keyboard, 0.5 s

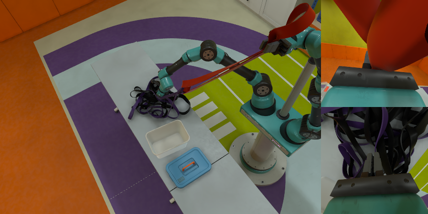R -177 1675 1179, -38 91 16, 45 3 89, 3. L 316 733 706, -85 -26 -46, -48 0 88, 12. Camera 1805, -8 84 54, 100 10 0

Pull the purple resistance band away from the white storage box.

R> x3 L> d22 r12 s12 k1 q2 j1 x5
